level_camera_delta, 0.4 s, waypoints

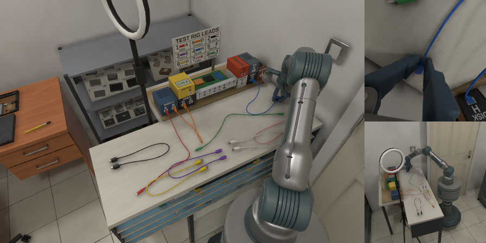R 462 859 945, -2 99 17, -87 -10 49, 15. Base. Camera 873, -4 73 68, 100 6 0

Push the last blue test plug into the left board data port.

R506506495507500514498 B500500500
